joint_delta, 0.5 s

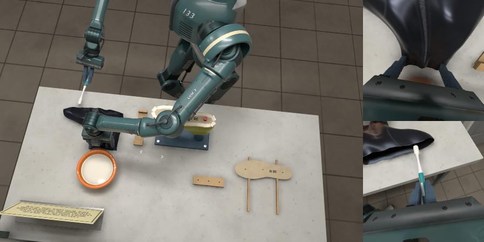R joints 53 40 -81 94 -131 39 5, 531 -92 40, 47 44 -77, 79 -59 14, 11. L joints 69 27 -88 61 -108 74 -83, 572 214 26, 5 6 -100, -87 50 -2, 85. Torso joints 446. Base. Camera 475 709 1346, -18 -32 -93, -91 41 4

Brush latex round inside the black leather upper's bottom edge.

R319532575514362180506489 L497499499497499497499499 B500500500
